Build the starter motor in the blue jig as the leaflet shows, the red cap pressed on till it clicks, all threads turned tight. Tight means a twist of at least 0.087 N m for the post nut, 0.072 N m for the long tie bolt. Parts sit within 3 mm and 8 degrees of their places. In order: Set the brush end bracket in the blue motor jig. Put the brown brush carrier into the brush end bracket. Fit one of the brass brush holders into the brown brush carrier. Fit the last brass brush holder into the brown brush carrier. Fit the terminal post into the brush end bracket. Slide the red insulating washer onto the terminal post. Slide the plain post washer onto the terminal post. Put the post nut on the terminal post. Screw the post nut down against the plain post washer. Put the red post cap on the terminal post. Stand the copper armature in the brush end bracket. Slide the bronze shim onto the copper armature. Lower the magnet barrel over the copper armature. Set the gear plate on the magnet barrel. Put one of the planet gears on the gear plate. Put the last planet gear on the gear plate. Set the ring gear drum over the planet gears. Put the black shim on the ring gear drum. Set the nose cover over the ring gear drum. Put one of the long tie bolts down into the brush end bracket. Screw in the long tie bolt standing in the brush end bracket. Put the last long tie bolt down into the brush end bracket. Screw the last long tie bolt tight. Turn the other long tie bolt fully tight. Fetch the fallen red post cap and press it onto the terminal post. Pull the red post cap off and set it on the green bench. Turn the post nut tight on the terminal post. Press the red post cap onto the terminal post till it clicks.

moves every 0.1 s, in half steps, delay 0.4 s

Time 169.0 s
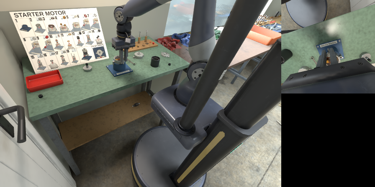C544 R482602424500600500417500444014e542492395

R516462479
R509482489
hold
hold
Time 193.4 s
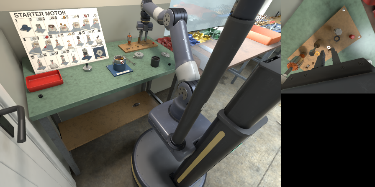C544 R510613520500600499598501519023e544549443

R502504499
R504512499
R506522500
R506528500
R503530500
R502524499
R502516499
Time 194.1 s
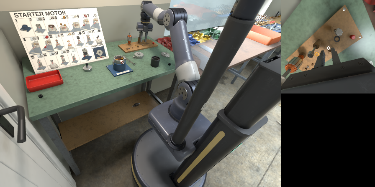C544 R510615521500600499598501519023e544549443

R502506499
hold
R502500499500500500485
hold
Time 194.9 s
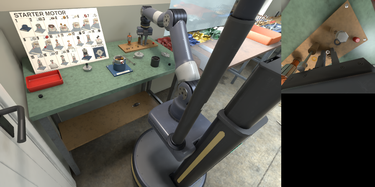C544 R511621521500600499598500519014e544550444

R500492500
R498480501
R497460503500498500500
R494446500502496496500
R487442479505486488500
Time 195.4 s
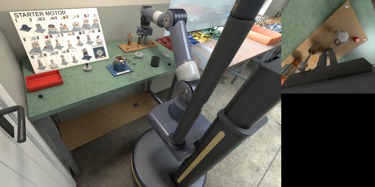C544 R511621521500600499598500519012e544550444

R481450453506476476500
R477460425508462464500
R478466403511450451500
R483466394516442444500
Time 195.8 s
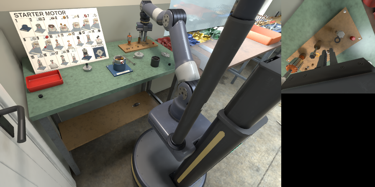C544 R509612521502600500597498522012e543550444

R488466394516436442500
R492466399516432439500
R493464400518428438500
R491462407519426436500
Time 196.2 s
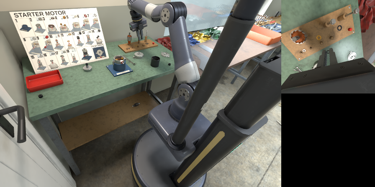C544 R504604503530595513580468550012e537541430

R490466414519426436500
R483470419520426438500
R478472422522426439500
R472478418523424438500
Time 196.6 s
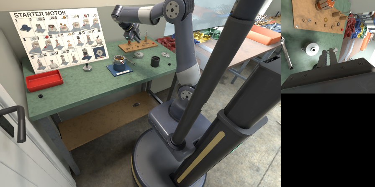C544 R502597481552570548523434572012e536530408

R467486415525422437500
R464494412526424441500
R462502403527424440500
R465512398529424441500
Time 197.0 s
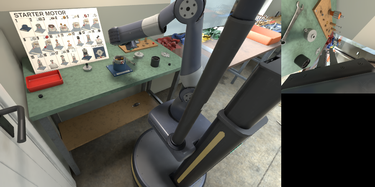C544 R498590463539536585451430552012e541524392

R471522396528426444500
R478538400526432451500
R485554415523444459500
R487566448516462473500
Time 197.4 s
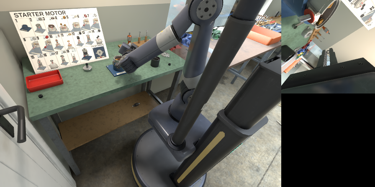C544 R490590443493508599409459497012e548521382

R489566481508480485500
R493548504
R496524511500498500500
R497510508
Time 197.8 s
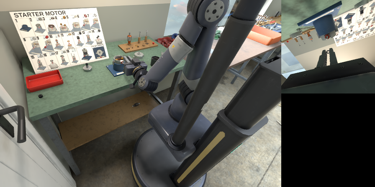C544 R485599422449500586414496449012e550521378

hold
hold
hold
hold
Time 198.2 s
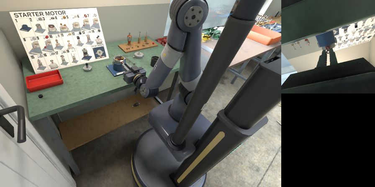C544 R483608422444500583417500444012e536525376

hold
hold
R503498503
hold
hold
R501500502
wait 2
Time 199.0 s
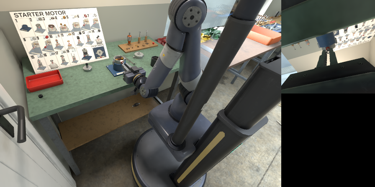C544 R483608422444500583417500444012e535525376

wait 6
R500500503
R497500505
R497500508
R498500507
R498498507
R498498507
hold
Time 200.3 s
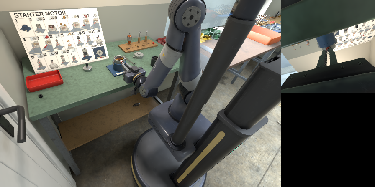C544 R483608423444500583417500444012e535526377

R501500502
hold
hold
R498500504
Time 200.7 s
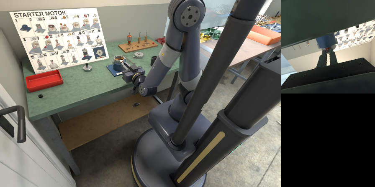C544 R482608425444500583417500444012e535526378

R495500510
R493498514
R493498514
R494498511
R498500507
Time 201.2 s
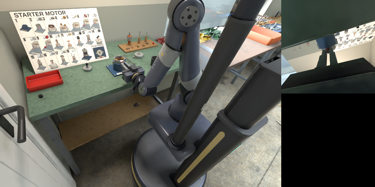C544 R481608425444500583417500444012e534526378

hold
hold
R500500503
R501500502500500500510
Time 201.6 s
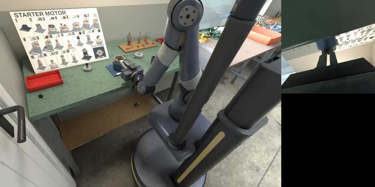C544 R480608427444500583417500444012e534526379

R501500502500500500505
R501498502
hold
hold
hold
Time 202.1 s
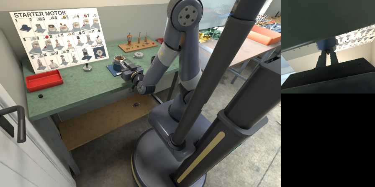C544 R480608427444500583417500444017e534526379

R506500495
R513500484
R524498469
R531492460498502501500
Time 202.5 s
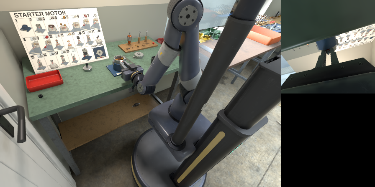C544 R480608427444500583417500444017e534526379

R531474465498504501500
R525456483498510501500
R521446524493530501500
R518446564485550505505
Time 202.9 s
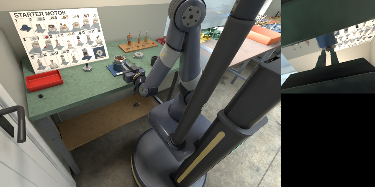C544 R484608422444500583417500444017e535525377

R524460595475570505500
R530482609469582503500
R532498607459586504500
R529512599450582509500
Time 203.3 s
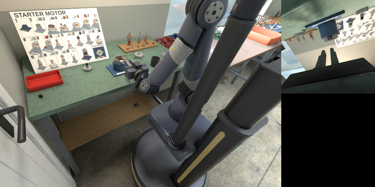C544 R488598423458503591409497458017e548521376

R520522591442574513500
R509528584438564517500
R495532580434552525500
R484534582434544530500
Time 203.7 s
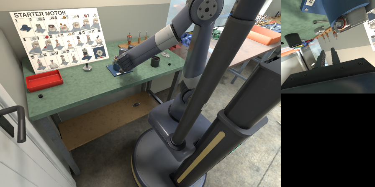C544 R494595445515529594402491519022e549521382

R473534589438534538500
R466532595443524544500
R468524598453514546500
R471522604459510548500
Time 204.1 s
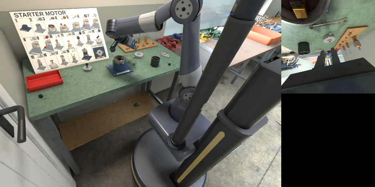C544 R494601463544571555422499563022e539525394

R479520592468506543500
R487522577479502537500
R492518546488502523500
R495512522495500512500
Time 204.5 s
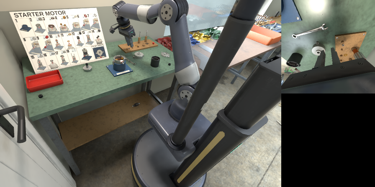C544 R487608485523596514433505574022e533534415

R500506506
R503500500501500502500
R502498499
hold
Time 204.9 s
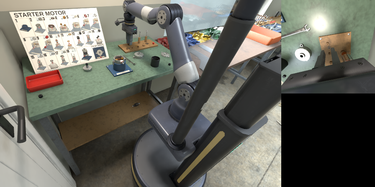C544 R484612499501600499434502575022e533543431

hold
hold
hold
R502498496
hold
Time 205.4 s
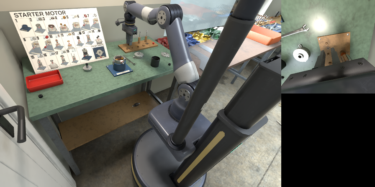C544 R484613499500600499434501575022e534544432

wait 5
R503498500500492500500
R503498500500484500500
R503500500500478500500
R503500500500474500500
R503498500500476500500
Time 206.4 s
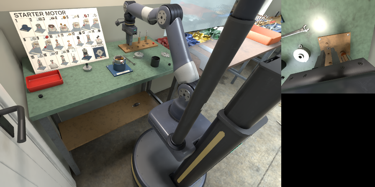C544 R484613499500600499434501575022e534543432

R502498499501480502500
R502498499
hold
hold
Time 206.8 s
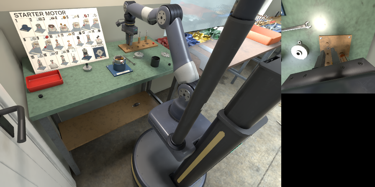C544 R484613499500600499423501564022e534544432

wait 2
R503504500500498500500
R503512500500496500500
R504524502498496501500
R504528502500496500500
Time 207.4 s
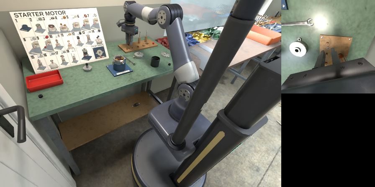C544 R484613499500600499418500557022e534543432

R504528502500496500500
R502524499
R503516500
R502506499
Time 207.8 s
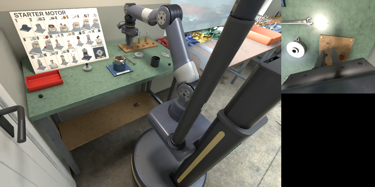C544 R485617500499600499416500555022e534544432

hold
hold
R502502499500500500485
hold
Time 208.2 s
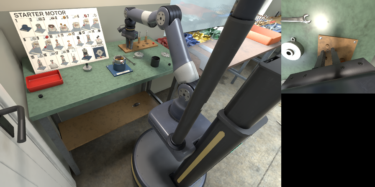C544 R485621500499600499416500554022e533545433

hold
hold
hold
hold
R502496499500500500497
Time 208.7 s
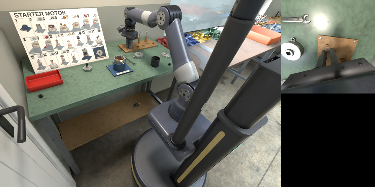C544 R485621500499600499416500554011e533545433

R501486502
R498470504
R498460504
R499456496503500495500
R503454482508502488500
R509456452516504476500
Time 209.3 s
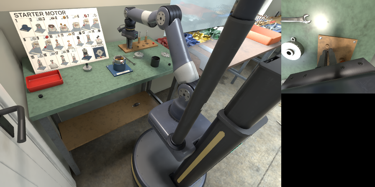C544 R485620500500600499416500554009e533545433

R517462428525504465500
R525464410536502459500
R533464406546500458500
R535462409556492460500
